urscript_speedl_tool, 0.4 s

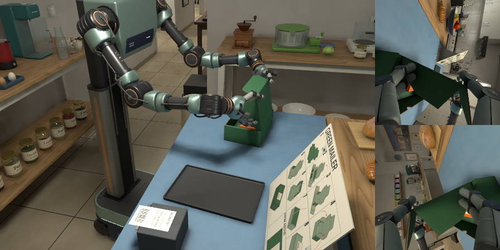R 256 566 1140, 80 34 49, -29 94 -17, 86, tips 0 -52 145, 12 51 147, -12 51 146. L 345 567 1326, 13 34 -93, 5 -94 -33, 86, tips 0 52 145, 12 -50 147, -12 -52 147. Base. Camera 734, -1 48 88, 100 3 0

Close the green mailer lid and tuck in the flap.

speedl(in_tool([-0.075, 0.053, -0.027, 0.48, 0.00, -0.99]), a=5) # right
rq_move(81) # right
set_thumb([0.000, 0.000, 0.000]) # right
set_index([0.000, 0.000, 0.000]) # right
set_middle([0.000, 0.000, 0.000]) # right
speedl(in_tool([-0.074, -0.052, -0.029, -0.47, -0.03, 1.01]), a=5) # left
rq_move(82) # left
set_thumb([0.000, 0.000, 0.000]) # left
set_index([0.000, 0.000, 0.000]) # left
set_middle([0.000, 0.000, 0.000]) # left
set_base([0.000, 0.000, 0.000])
